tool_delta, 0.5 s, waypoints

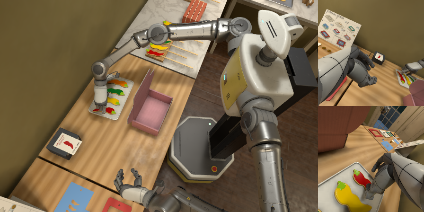R -186 1093 579, 0 100 -1, 0 -1 -100, 26, tips 15 21 122, 17 80 124, 6 47 81, -10 43 71. L -33 936 192, -19 58 79, 97 0 24, 30, tips 15 -27 134, 25 -74 136, 6 -73 135, -11 -75 131. Base. Camera 1145, 9 87 48, 99 -11 0

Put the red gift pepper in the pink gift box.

R500500551500501501501t500499500i500501500m500501499r500500500 L500500500500500500499t500499500i500500499m500500500 B500500500
